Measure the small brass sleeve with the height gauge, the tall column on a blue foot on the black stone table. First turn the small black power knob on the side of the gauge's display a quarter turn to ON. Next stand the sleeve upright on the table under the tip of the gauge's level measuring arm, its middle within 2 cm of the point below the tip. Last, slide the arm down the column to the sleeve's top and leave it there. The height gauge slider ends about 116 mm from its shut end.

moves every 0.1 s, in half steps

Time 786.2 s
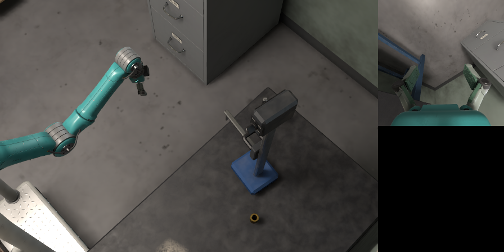C567 R443968499512598513492488599096

R499498498
R499488498502500496500
R501476497506502494500
R504458491510504489500
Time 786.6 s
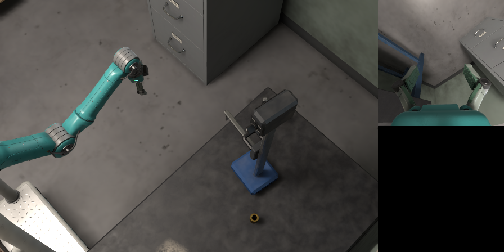C567 R444965498515597516492485599096

R507438481514508484500
R511424468518512484500
R517416455521518485500
R522414444521522485500
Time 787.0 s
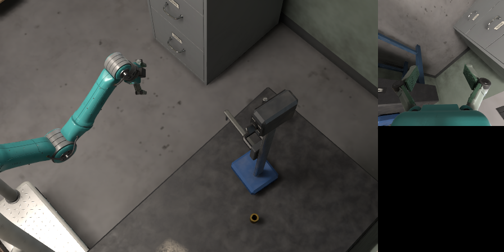C567 R447948490530591527500471596096

R524416439520524488495
R526420435521524492500
R527422432522524494490
R526424431522524494500
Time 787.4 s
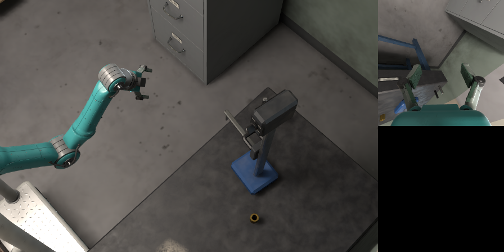C567 R453930476542584535515455588086

R525424429523526495494
R528426427522526498500
R528428427522524498493
R528428427522524498500
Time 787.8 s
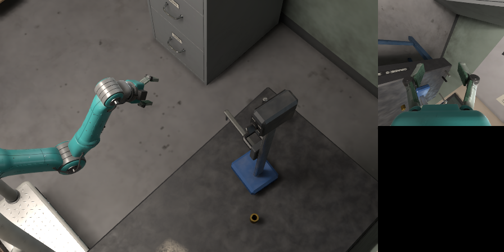C567 R459914460551576541530440574074

R527428425523524500494
R527430425525522499500
R527430425525522499494
R530430426526522501500
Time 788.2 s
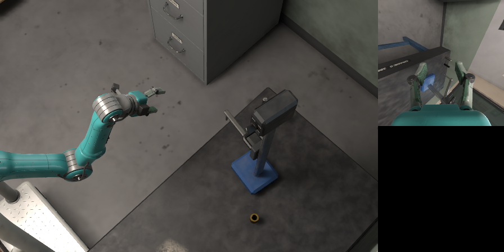C567 R465899443559567545541427555064

R530428426526520501493
R532430426527520498500
R535430427527518498494
R536430429528516497500
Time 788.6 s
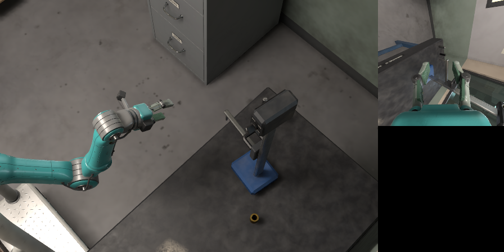C567 R473884426566557549547418532052

R536428429527516495494
R536428429527514495500
R538430428530514496494
R539430429530514496500
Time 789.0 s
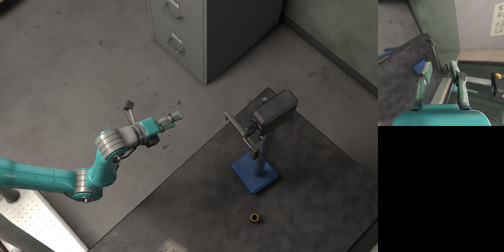C567 R482868411573544552547412507041

R537430430530512496496
R537430430530510496500
R539430429531510497500
R540430431533510496500
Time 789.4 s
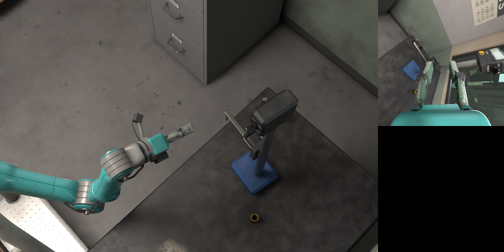C567 R492853395578530555545413483038

R541428433533508496500
R542428435533508496500
R545430435533508496500
R549430438530506496500
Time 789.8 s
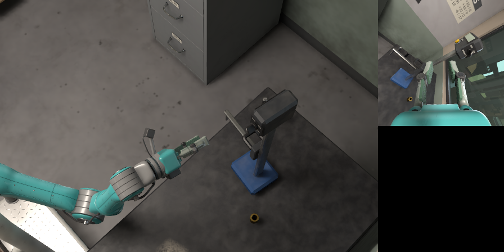C567 R502838381581514556542419459038

R553430442530504496500
R555436455528504497500
R554448469524504497500
R547464488517502497500
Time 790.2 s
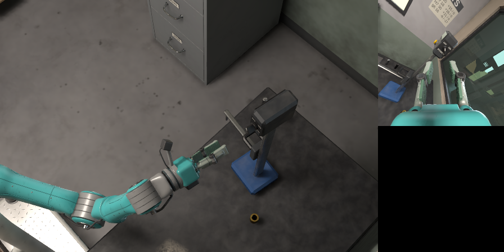C567 R515825371583502556540428444038

R534482503511500498500
R517492508
R503496505
R497496502499502498500
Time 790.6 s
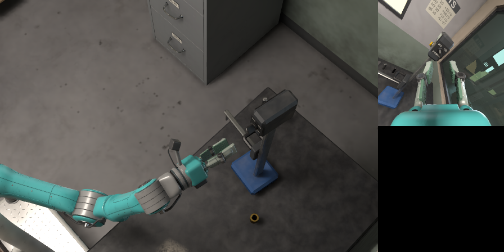C567 R519824372583500556540430441038

hold
hold
R500496504
R510496513500500500494
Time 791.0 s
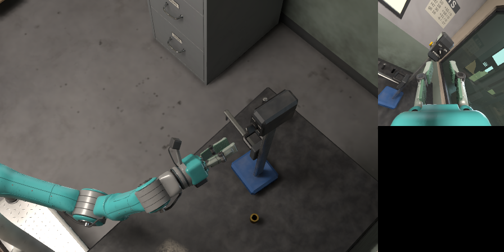C567 R520824373583500556540429441038

R522494521
R533494531500500500492
R539494537
R541494536
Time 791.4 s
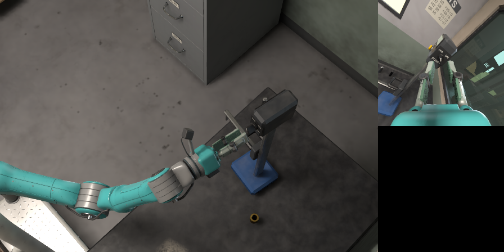C567 R529823380583500556540429442030

R531496528
R521498520
R511496510
R502496503
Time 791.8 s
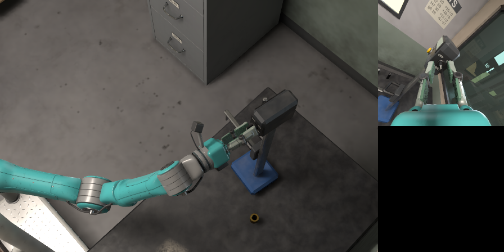C567 R534823384583500556540429441030

hold
R496496500500500500477
hold
hold
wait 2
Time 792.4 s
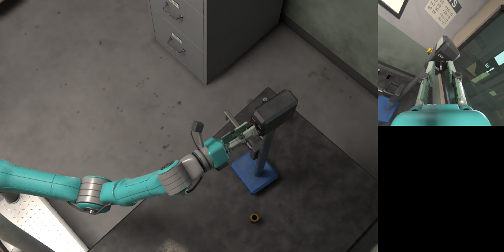C567 R534823384583500556540429441023

hold
hold
hold
R497498499500500500497
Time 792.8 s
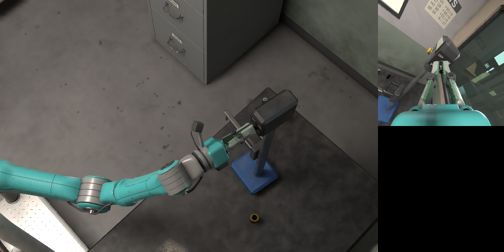C567 R534823384583500556540429441006

R497498499500500500506
hold
hold
hold
hold
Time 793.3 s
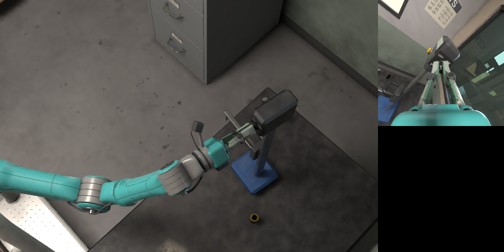C567 R534823384583500556540429441007

R497498499531500521500
R497496499563500541500
R497498499577500554500
R496498500585500558500
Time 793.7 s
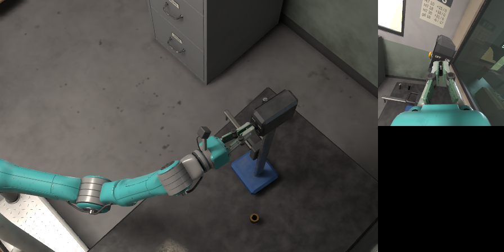C567 R534823384583500556553470421007

R496498500586500560500
R496498500585500558500
R496498500580500554500
R496498500570500546500
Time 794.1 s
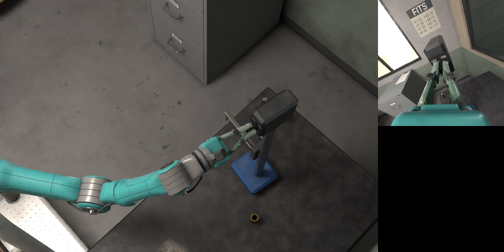C567 R534823383583500556549546426007

R496498500551500534500
R496498500531500521525
R496496500515498510500
hold
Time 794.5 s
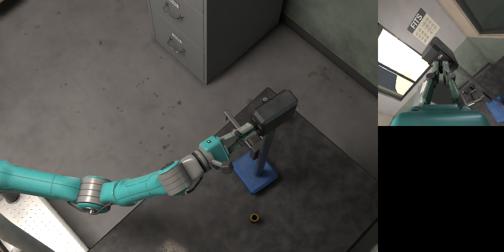C567 R534823383583500556539572443007

hold
hold
R496496500
hold
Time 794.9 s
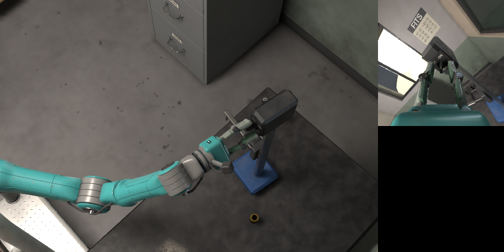C567 R534823384583500556539572443032

hold
R496496500
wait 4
R493494500
hold
R493494500
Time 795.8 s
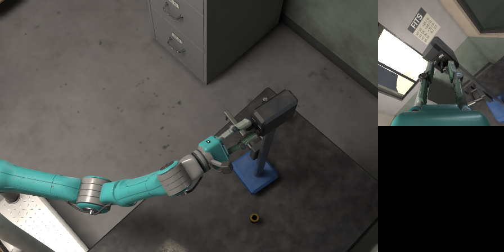C567 R533823384583500556539572443032

hold
R496496500
hold
R488496496
R476496487
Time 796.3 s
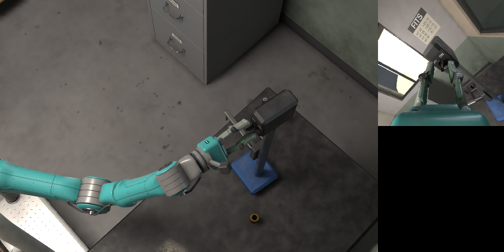C567 R532823383583500556539572443032

R461504475497502502500
R449518463493504504505
R446544458487506510500
R451568457479508515508
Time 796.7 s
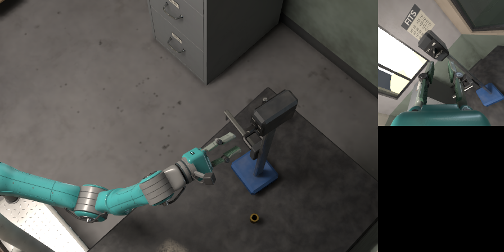C567 R522831375585509552533569436032

R459586459475510517500
R466594464474512518512
R477598470472512519500
R485602472471512518504
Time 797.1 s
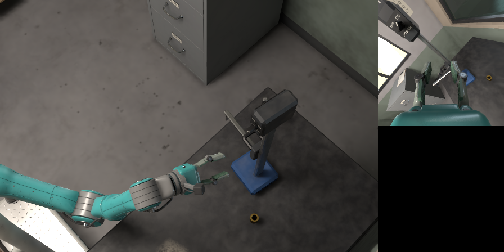C567 R516852367587529541518558421046

R493604476471510518500
R497602480473510517504
R504602484473510514500
R511602487473508514504
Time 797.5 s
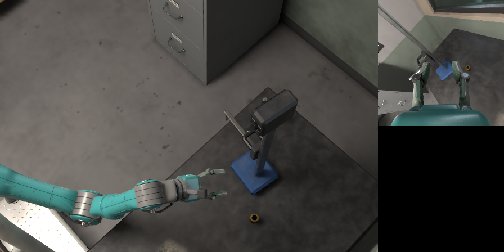C567 R516876363585546526505542409054

R516602488475506513500
R519600489475506513504
R520600490475506513500
R518598491477506512500
